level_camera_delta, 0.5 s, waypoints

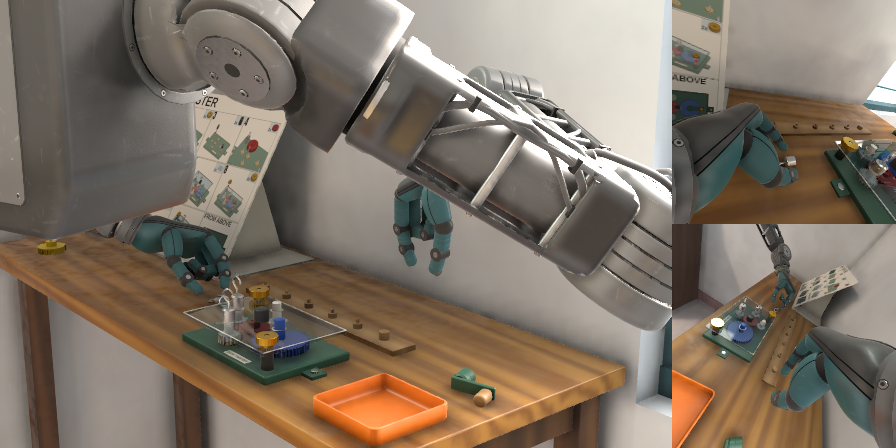R 102 335 1155, 0 100 -1, -58 0 81, 16, tips 15 25 125, 15 69 126, 6 43 74, -10 40 66. L -188 445 1409, 47 65 -59, -78 0 -62, 17, tips 15 -25 125, 15 -69 126, 6 -44 74, -10 -40 66. Base. Camera 1278, 0 24 97, 100 1 0

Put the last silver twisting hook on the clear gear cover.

R500500500500500500499t500500500i500500500m500500500r500500499 L514520493499500501499t500500500i500500500m500500500r500500500 B500500500
